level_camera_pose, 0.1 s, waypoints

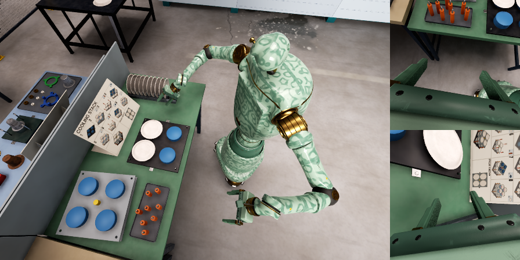R -242 1012 787, -67 67 -32, -68 -73 -8, 62. L 130 887 100, -64 76 8, 25 11 96, 110. Base. Camera 1127, -2 87 49, 100 2 0
R439753447433567468432427492062 L532722275436576508525511596110 B500500500

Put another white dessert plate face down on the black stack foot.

R440747460450584478414449499062 L532722275436577508525510596110
